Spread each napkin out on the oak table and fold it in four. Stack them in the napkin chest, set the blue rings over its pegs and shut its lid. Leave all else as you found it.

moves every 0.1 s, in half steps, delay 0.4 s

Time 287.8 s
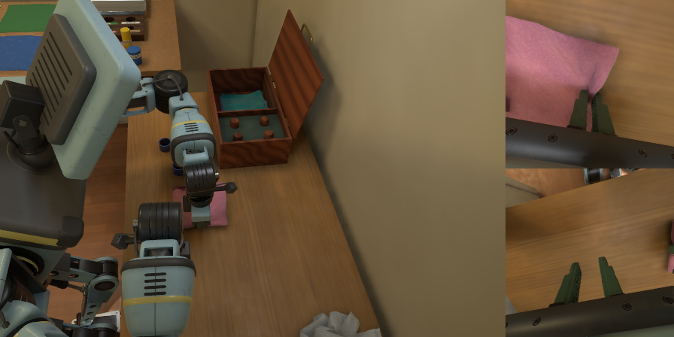C548 R471705344500600500483500599028e471672270 L481741408499600507513507401009e455681476

L499428518496496500497
L499426520494494500500e483460523
L497428522494492500500
L497430522494492500500
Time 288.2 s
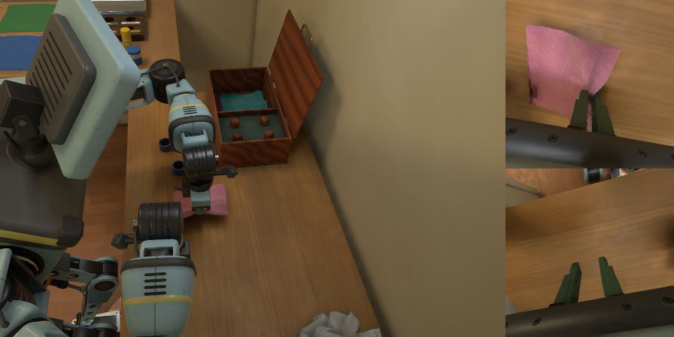C548 R471705344500600500483499599028e471672270 L481727411499600507514507401008e453674479

L499440522496490500500
L501448520496486500500
L501456518498478500500
L501460516500472500500
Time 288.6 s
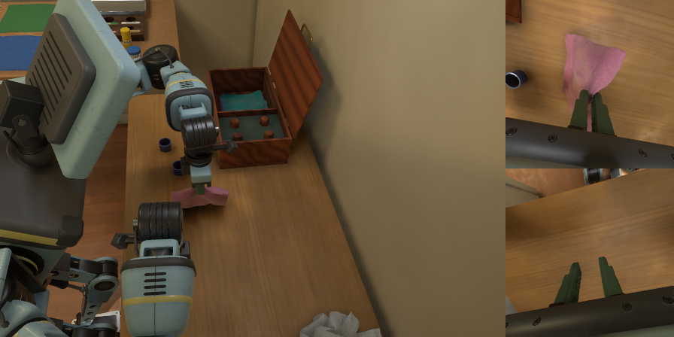C548 R471705344500600501483499599028e471672270 L480709416500600501520501402008e449666484

L503466514500470500500
L505470514500468500500e490478506
L505472514502468500500e490476504
L505474514502468500500e492480502
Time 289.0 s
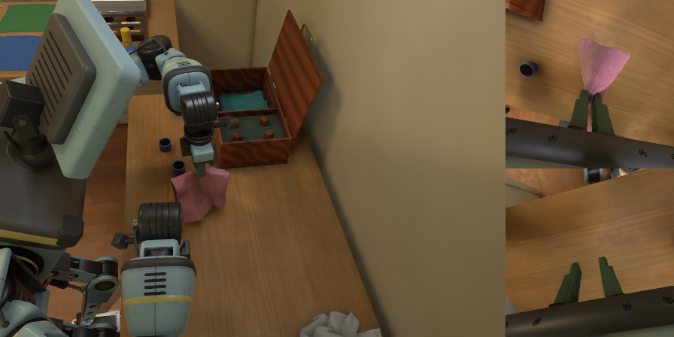C548 R471705344500600500483499599028e471672270 L480701420500600500534500406008e446662487

L505474514500468500500e492484504
L505476514500470500500e492484504
L505478514500470500500
L503478514500468500500
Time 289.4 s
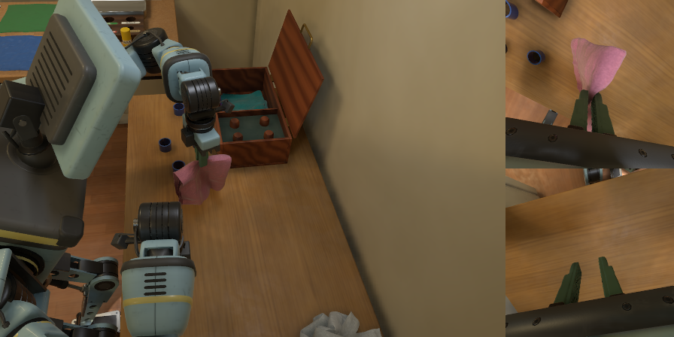C548 R471705344500600500483499599028e471672270 L482694423500600500559500419008e444657488

L503476514500468500500
L505476514500470500500
L505478514500470500500
L503478514502468500500
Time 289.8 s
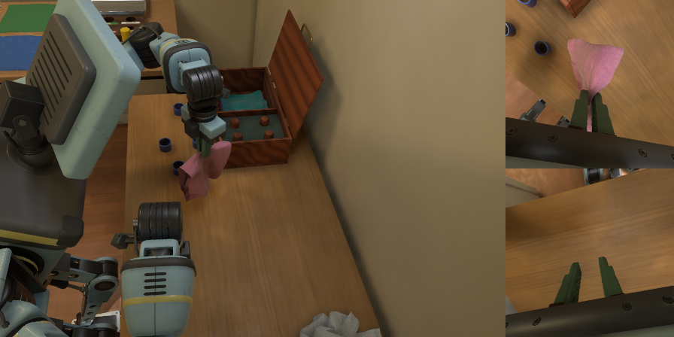C548 R471705344500600500483499599028e471672270 L483689426500600500575500433008e442654489

L503480514502468500500
L503480514500470500500e490482502
L503480514500470500500
L503478514500468500500
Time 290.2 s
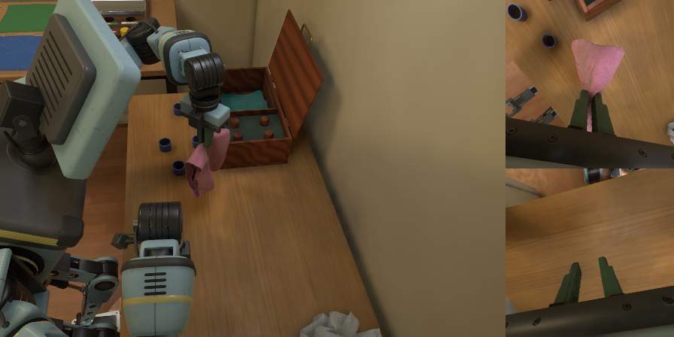C548 R471705344500600500483500599028e471672270 L483684429500600500588500453008e441651489

L503480516500468500500
L503482516500470500500
L503484516500470500500
L503482514500470500500
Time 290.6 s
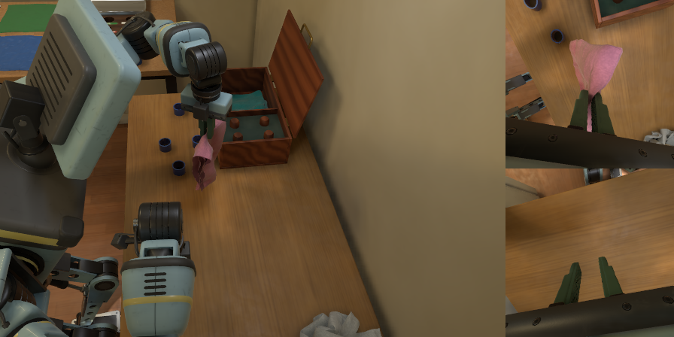C548 R471705344500600500483499599028e471672270 L484679433500600500598500479008e439648490

L503484514500472500500
L501488512500474500500e490488504
L502490510500478500500e492486500
L502492508500486500500
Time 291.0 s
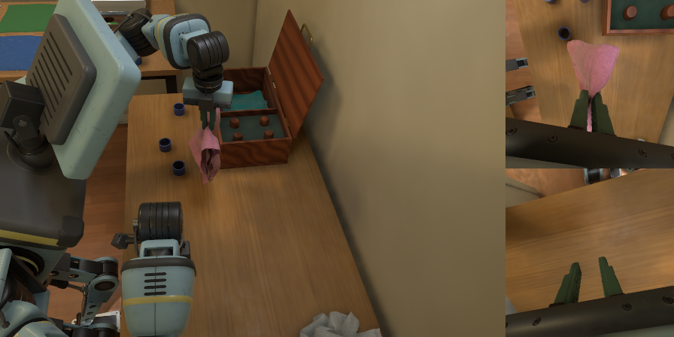C548 R471705344500600500483499599028e471672270 L485675436500600500600500502008e437646490

L500496504500494500500
hold
hold
hold
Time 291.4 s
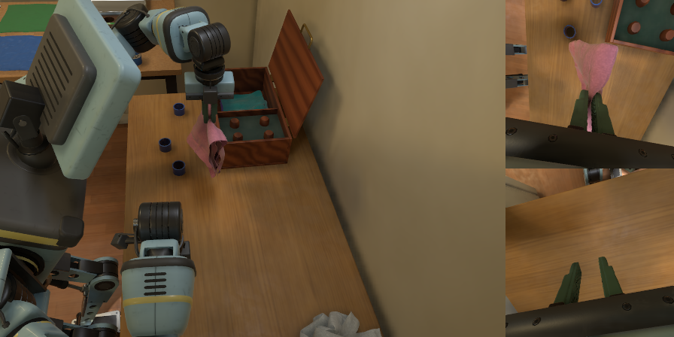C548 R471705344500600500483499599028e471672270 L485673438500600500599500516008e435644491

hold
hold
hold
B500503500
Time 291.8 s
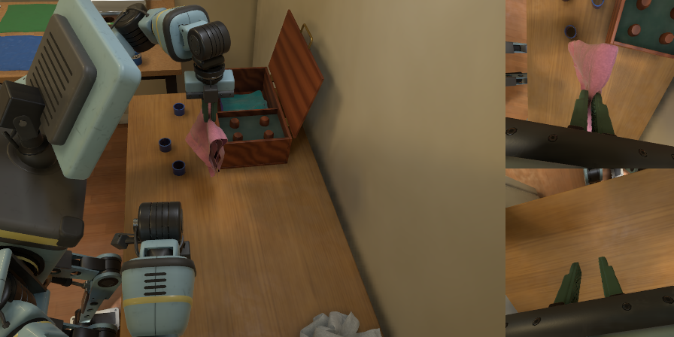C548 R471705344500600500483499599028e471672270 L485673438500600500599500516008e435644491

B500507500
B500513499
L500500502500498500500 B500518499
B501522499
L500500502 B501526500
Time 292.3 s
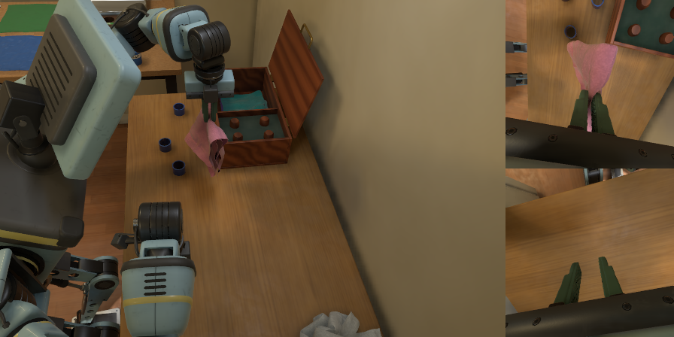C548 R471705345500600501483499599028e471672272 L485673439500600500599500516008e435644492

B501529499
B500532499
B500534499
B501535499
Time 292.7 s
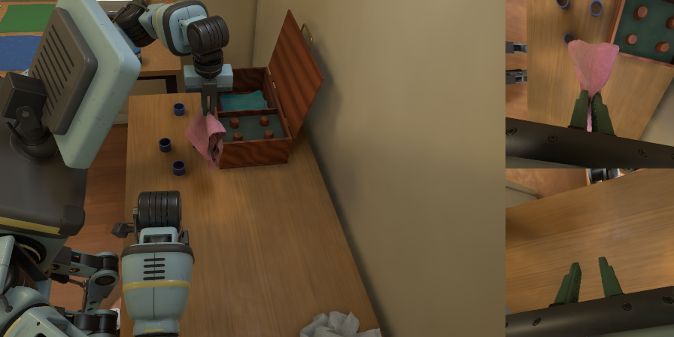C548 R469705353500600501483499599028e469672281 L484673447500600500599500517008e434644501

B501536499
B501536499
B501535499
B501532499
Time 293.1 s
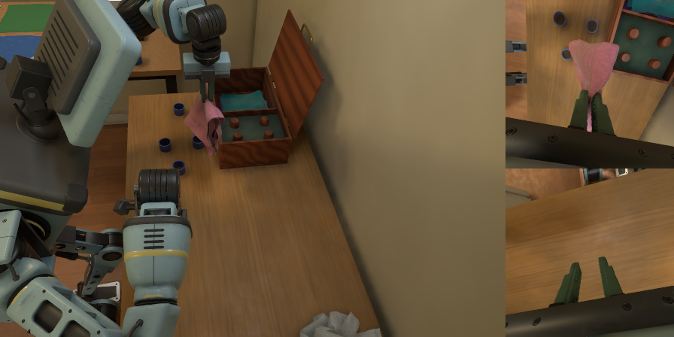C548 R466705369500600501484499599028e466672295 L481673463500600500599500517008e432644516

B500529499
B500526499
B501522499
B501518499
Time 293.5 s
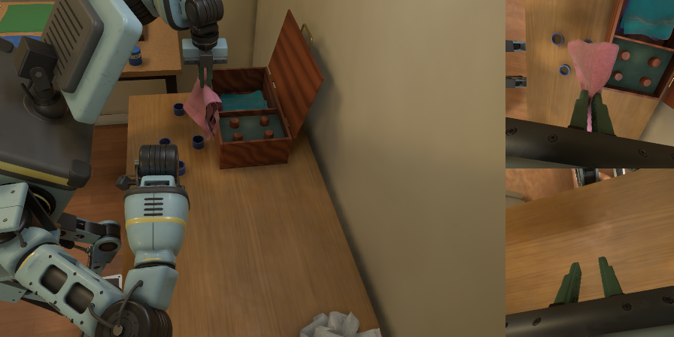C548 R464705383500600500484500599028e464672310 L479673477500600500599500516008e430644531

B500514499
B500509500
hold
hold
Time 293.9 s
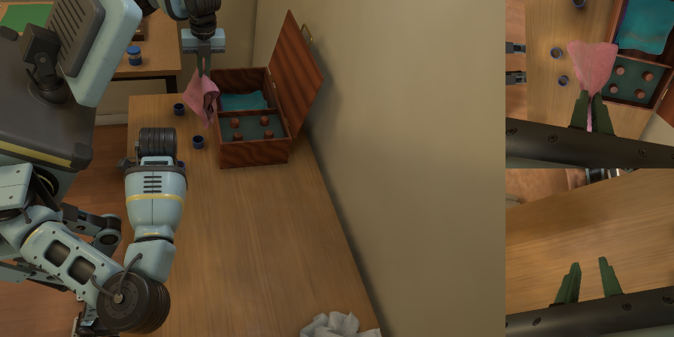C548 R462705393500600500484500599028e462672320 L478673487500600500599500516008e429644541

hold
hold
hold
hold
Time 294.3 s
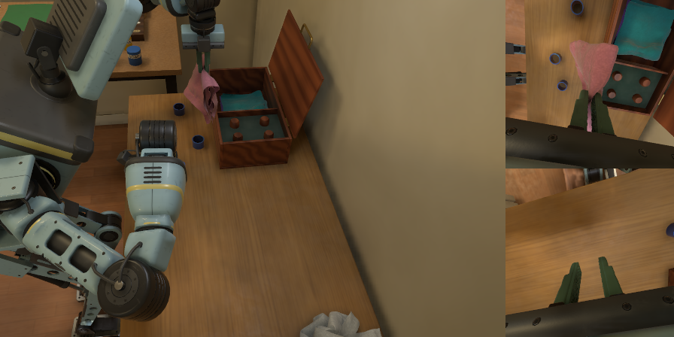C548 R462705396500600500484500599028e461672322 L477673490500600500599500516008e428644543

hold
hold
hold
hold
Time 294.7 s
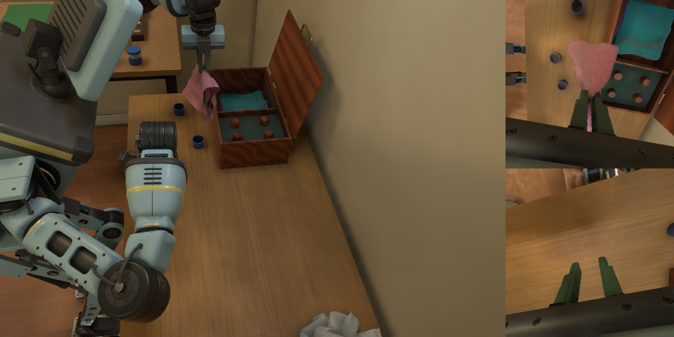C548 R462705396500600500484500599028e461672322 L477673490500600500599500516008e428644543

hold
hold
hold
hold
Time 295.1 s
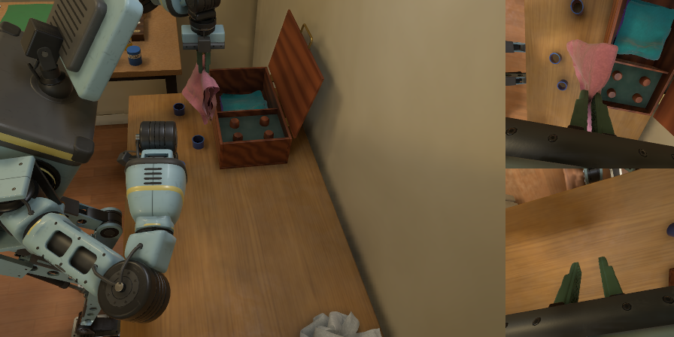C548 R462705396500600500484500599028e461672322 L477673490500600500599500516008e428644543

hold
hold
L506498506500492500500
L513498513500484500500
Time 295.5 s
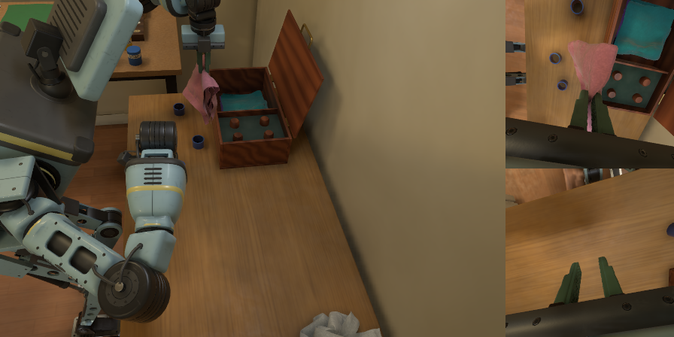C548 R462705396500600500484499599028e461672322 L477673490500600500599500516008e428644543

L519498517500478500500
L521498519500474500500
L523498521500470500500
L525498521502468500497
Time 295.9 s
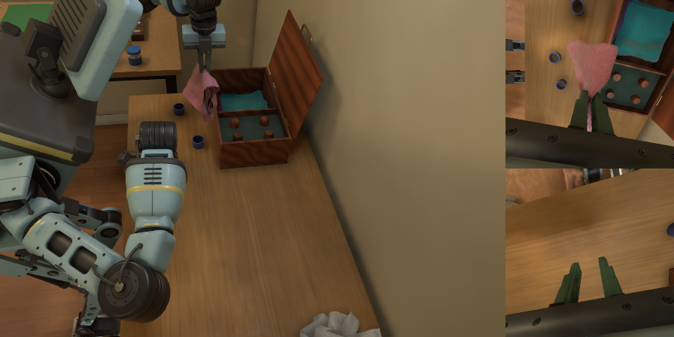C548 R462705396500600500484499599028e461672322 L479673491500600500598500522008e428644543

L525498521502468500500
L525498523500468500500
L525498523500468500500e500492494
L525500523500468500500
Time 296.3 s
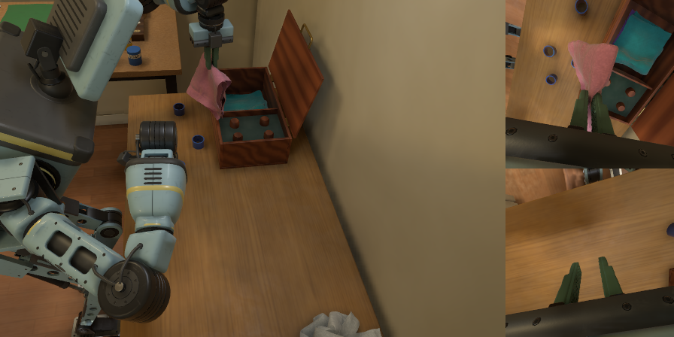C548 R462705396500600500484500599028e461672322 L485672496500600500589500546007e429644542

L523498521500468500500
L523500521500468500500
L523500521502468500497
L521500523502468500500
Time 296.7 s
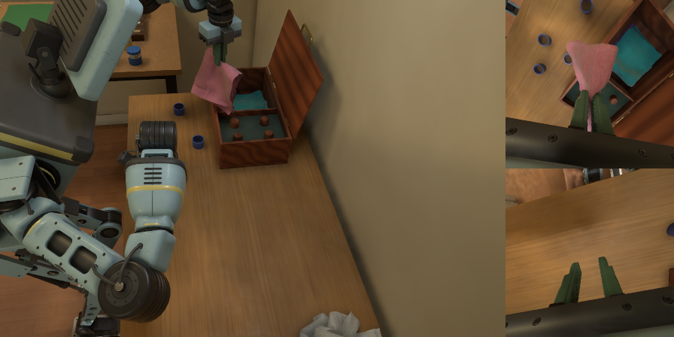C548 R462705396500600500484500599028e461672322 L490672501500600500575500566003e429643541

L521500523500468498500
L521502521500468498500
L523502521500468500500
L523502521500468500500e507496488
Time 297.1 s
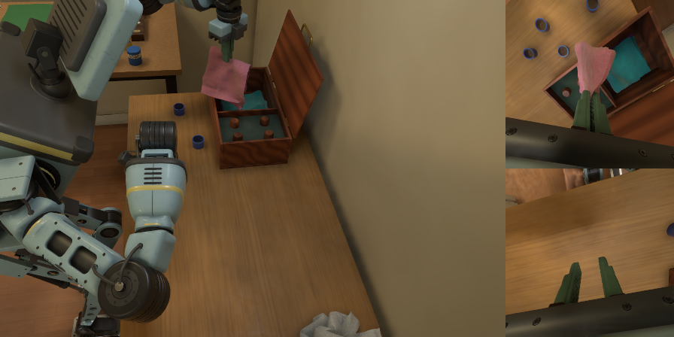C548 R462705396500600500484500599028e461672322 L495672506499600500559500581003e431643539

L521504521500468500500e504498490
L519504523500468500500e506500490
L519506523502468500500
L521506521502468498500
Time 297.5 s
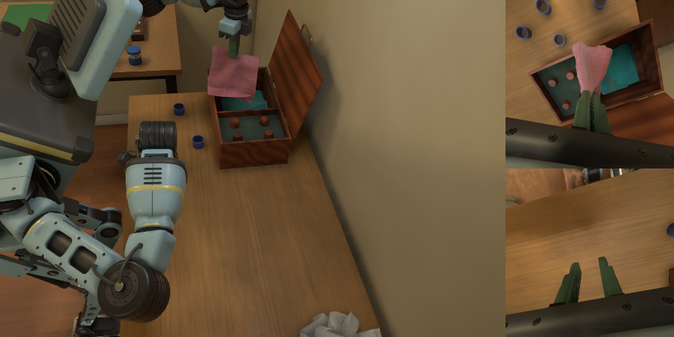C548 R462705396500600500484500599028e461672322 L500672511500600500534500594003e432643537

L519508521500468500500
L519506521500470500500
L517506519500472500500
L515506517500474500500
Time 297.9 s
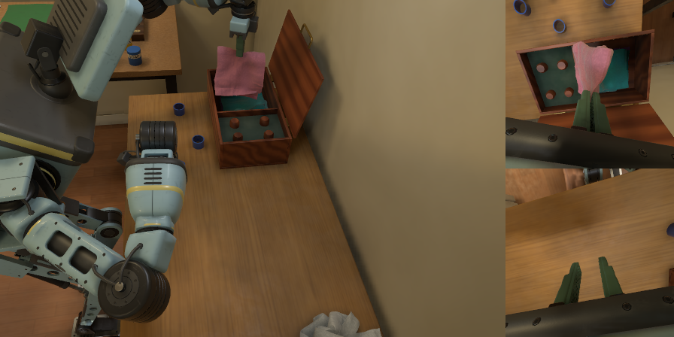C548 R462705396500600500484500599028e461672322 L504673515500600500513500599003e434644535

L511506515500478500500
L508504510500484500500
L506502504
hold
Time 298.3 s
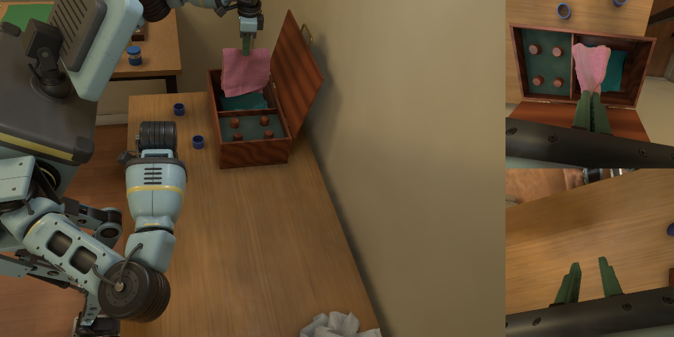C548 R462705396500600500484500599028e461672322 L508675520500600500491500600003e436645532

hold
hold
L498500502500498500500
hold
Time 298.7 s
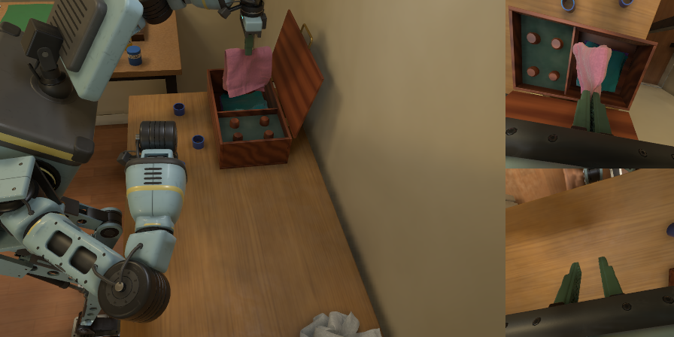C548 R462705396500600500484500599028e461672322 L509675521500600500484500599003e437645531

L500500500
hold
hold
hold
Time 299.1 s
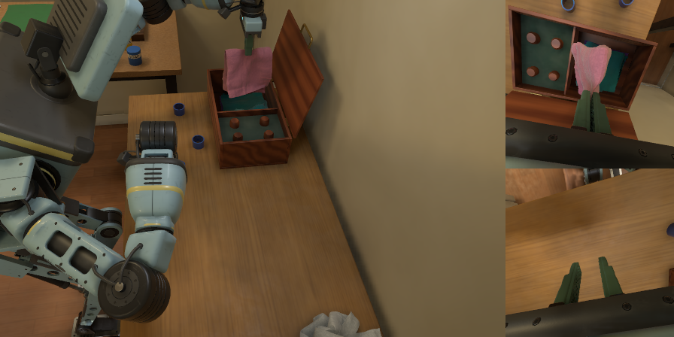C548 R462705396500600500484500599028e461672322 L509675521500600500483500598003e437645532

hold
hold
hold
hold
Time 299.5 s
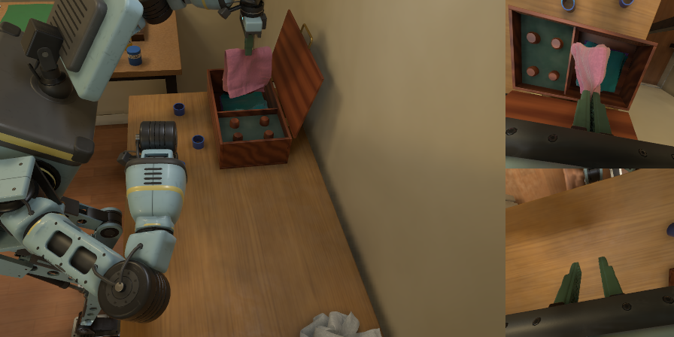C548 R462705396500600500484499599028e461672322 L509676521500600500483500599003e437645532

hold
hold
hold
hold
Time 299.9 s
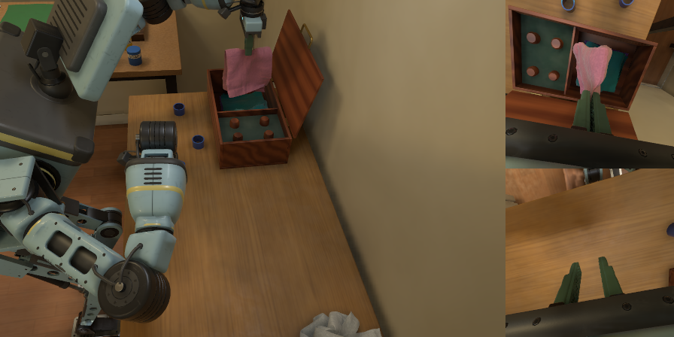C548 R462705396500600500484499599028e461672322 L509676521500600500483500599003e437645532

hold
hold
hold
hold
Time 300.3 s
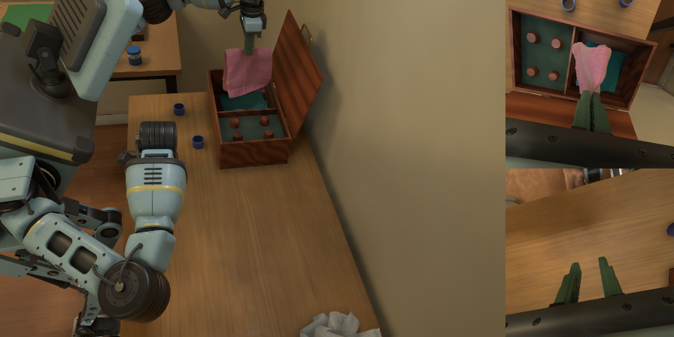C548 R462705396500600500484499599028e461672322 L509676521500600500483500599003e437645532

hold
L502510502
L502522506
L504532508
L504538506e493510516
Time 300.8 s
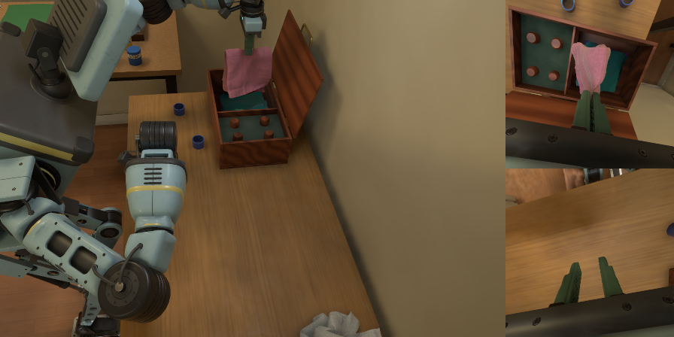C548 R462705396500600500484499599028e461672322 L509676521500600500483500599003e437645532

L502542504
L502542502
L502544496
L502542492
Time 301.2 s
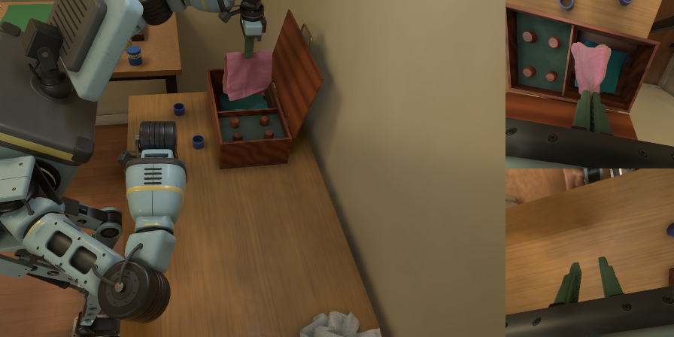C548 R462705396500600500484499599028e461672322 L510681522500600500483500599003e437648534

L503542488
L503542486
L500544492
L500544500502500500500
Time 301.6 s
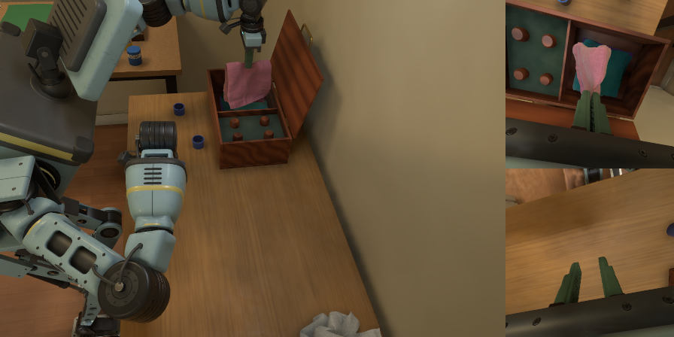C548 R462705396500600500484499599028e461672322 L510691522500600500483500599003e437652538

L500542506504500500500e500510506
L498542508506500500500
L495538516506500500500
L495538524508500502500
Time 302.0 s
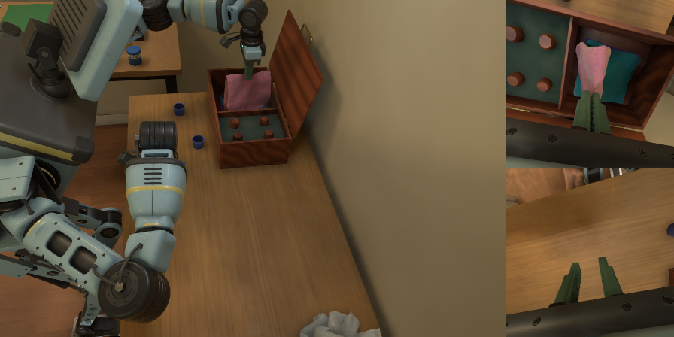C548 R462705396500600501484499599028e461672322 L510700520500600500483500599003e437656539

L495538530508500502500
L495536530508500500500
L495534532508500500500
L495532532508500502500
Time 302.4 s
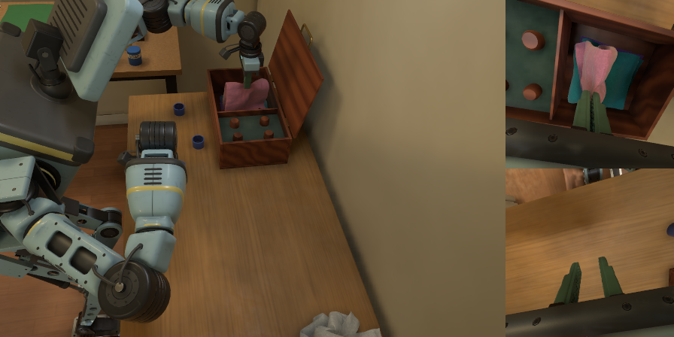C548 R462705396500600501484499599028e461672322 L510709523499600505483495598003e437659541

L494532534508500502500
L494530534508500500500
L494528534506500500500e492502510
L494528536508500500500e496504508
